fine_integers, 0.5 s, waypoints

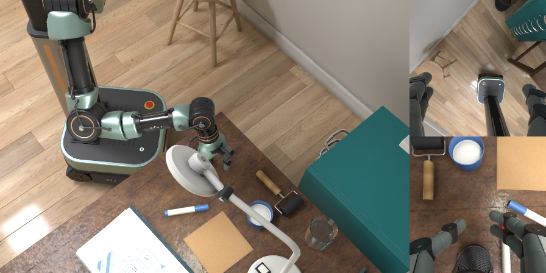R 495 -477 98, 26 -26 -93, -69 -73 1, 34, tips 0 -26 146, 12 25 146, -12 25 147. L 660 237 524, -1 0 -100, 0 -100 0, 126, tips 0 75 145, 12 -74 147, -12 -74 147. Camera 478 -1091 1404, -3 49 -87, 100 9 2
49462,-47697,9763,27426,-10930,5202,3360,0,-2573,14575,1152,2472,14633,-1151,2522,14661,66010,23691,52366,-31399,-5,88,12610,0,7515,14544,1151,-7409,14652,-1152,-7409,14652

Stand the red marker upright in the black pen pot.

44390,-51434,5743,29151,-12231,-678,3379,0,-2583,14573,1151,2482,14628,-1152,2550,14654,65943,23637,52412,-31398,-1,115,12610,0,7516,14543,1151,-7410,14652,-1152,-7410,14652
